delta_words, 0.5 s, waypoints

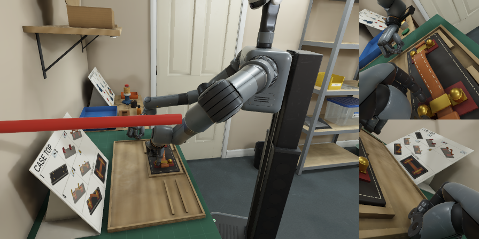R -229 610 1119, -21 91 -37, -45 -42 -79, 0, tips 35 62 81, 22 20 99, 6 44 75, -13 40 67. L -79 574 879, -1 100 3, 39 3 -92, 10, tips 16 -28 123, 25 -65 125, 6 -44 75, -13 -40 66. Base. Camera 1440, 2 38 92, 100 -5 0

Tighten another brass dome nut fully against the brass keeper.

R right 1 down 4 near 1 tipaway 0 open 2t493482506i505559523m500500500r500500501 L left 1 down 1 near 1 ccw 17 close 1t499500500i500499500m500500499r500499499 B500500499
